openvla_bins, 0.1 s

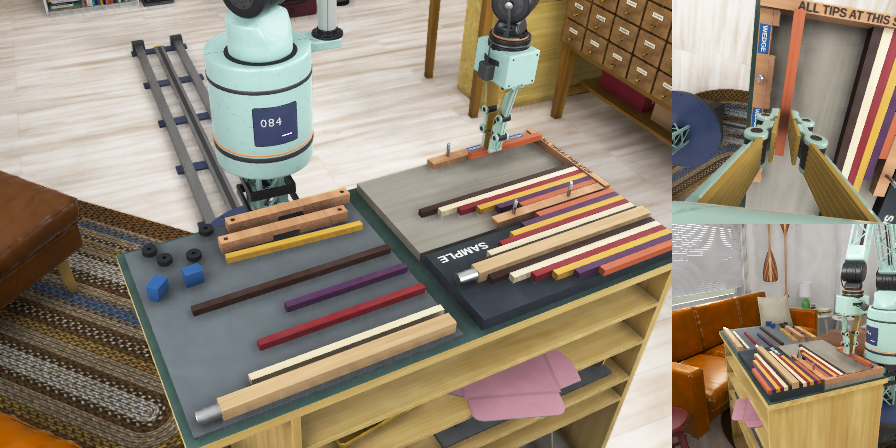R 369 -198 1640, -1 80 60, 44 54 -71, 14. Camera 927, 0 -79 -61

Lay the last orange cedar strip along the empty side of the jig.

128 128 128 128 128 128 12
